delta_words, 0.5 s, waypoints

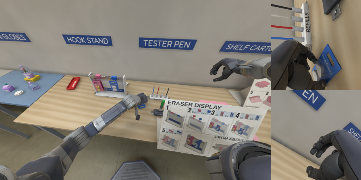R 405 277 373, 5 94 33, 15 -33 93, 27, tips 16 26 124, 23 67 126, 7 67 125, -10 40 66, -21 39 59. L 37 583 444, -20 82 53, -94 0 -35, 25, tips 15 -19 125, 15 -74 126, 7 -44 73, -10 -40 65, -21 -39 59. Base. Camera 597, 0 71 70, 100 0 0

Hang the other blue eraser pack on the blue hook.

R close 1t500499500i500500500m500500500r500500500l499500500 L left 2 up 22 near 5 ccw 3 tipright 3 close 15t501488498i501512498m500500494r500500494l500500496 B500500500
